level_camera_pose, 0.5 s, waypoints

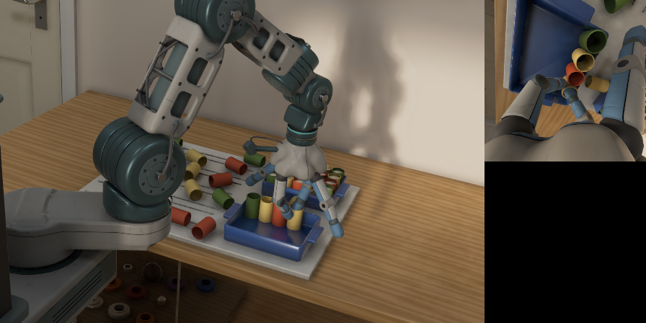R 163 701 1221, 2 100 5, 71 -5 71, 0, tips 0 -10 158, 119 0 142, 0 7 158, -116 0 145. Base. Camera 764, 4 44 90, 100 -9 0
R541675555502600505571495571000t500500500i500500500m500500500r500500500 B500500500

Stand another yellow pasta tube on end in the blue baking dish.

R540675555502600505571495571010t500495500i501500500m500506500
